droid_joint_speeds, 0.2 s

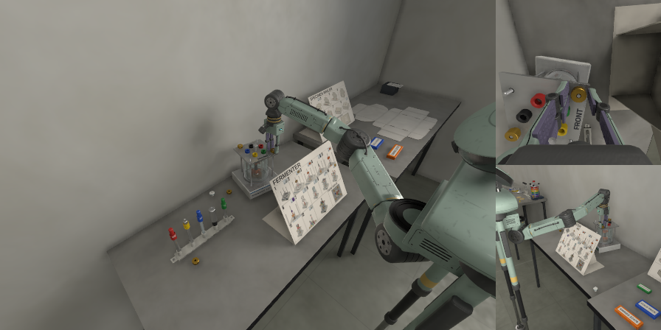R joints 41 106 -83 54 99 -105 109, 853 -137 232, 0 0 -100, -100 6 0, 32. Torso joints 614. Base. Camera 218 563 862, 61 -51 -61, -67 -74 -4

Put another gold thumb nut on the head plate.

[-0.09, 0.16, -0.06, -0.12, 0.14, -0.06, -0.14, 0.73, 0.005, 0.000, 0.000, 0.00]
